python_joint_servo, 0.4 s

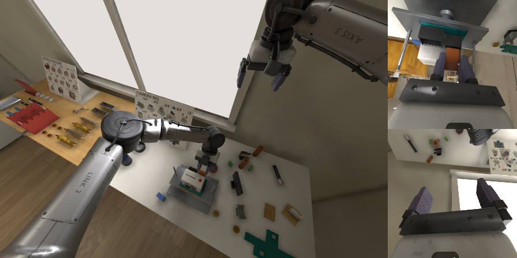R joints 118 20 -103 66 -64 98 -135, 608 -124 549, 0 0 -100, 0 100 0, 94. L joints 88 7 -115 79 118 -83 -130, 451 1 185, -48 13 -87, -27 -96 0, 29. Torso joints 458. Base. Camera 233 12 779, 59 9 -80, 16 -99 0
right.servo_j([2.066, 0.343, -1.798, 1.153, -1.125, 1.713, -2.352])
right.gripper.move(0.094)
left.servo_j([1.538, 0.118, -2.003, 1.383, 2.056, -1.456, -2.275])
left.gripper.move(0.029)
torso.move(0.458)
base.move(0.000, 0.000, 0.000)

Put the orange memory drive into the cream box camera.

right.servo_j([2.065, 0.343, -1.798, 1.153, -1.126, 1.712, -2.353])
left.servo_j([1.522, 0.115, -2.006, 1.371, 2.044, -1.449, -2.280])
left.gripper.move(0.000)
